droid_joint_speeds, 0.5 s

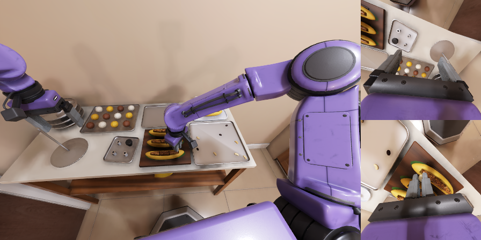R joints 135 19 47 116 -39 -64 46, 407 -65 88, 0 0 -100, -66 75 0, 11. L joints 168 16 0 98 7 -84 27, 480 320 265, 0 0 -100, 0 100 0, 94. Torso joints 677. Base. Camera 127 -17 591, 65 -15 -74, -22 -98 0

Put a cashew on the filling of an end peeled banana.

[-0.31, -0.30, 0.33, -0.40, 0.00, -0.27, -0.74, 0.89, 0.00, 0.00, 0.00, 0.00, 0.01, -0.01, 0.01, 0.00, -0.003, 0.000, 0.000, 0.000]
